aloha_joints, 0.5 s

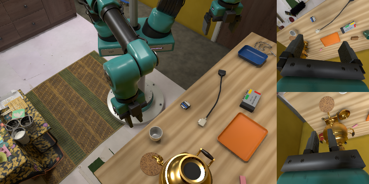R joints -18 51 58 -17 61 -3, 808 -87 1068, 24 15 -96, -44 90 3, 26. L joints -15 12 101 -20 73 22, 523 270 1186, 0 0 -100, 0 100 0, 94. Camera 1155 -114 1672, -60 7 -80, 12 99 0
[-0.267, 0.207, 1.768, -0.353, 1.279, 0.389, 1.00, -0.315, 0.896, 1.019, -0.296, 1.072, -0.055, 0.28]

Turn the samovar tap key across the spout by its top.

[-0.266, 0.208, 1.768, -0.352, 1.279, 0.388, 1.00, -0.317, 1.114, 0.807, -0.229, 0.952, -0.273, 0.28]
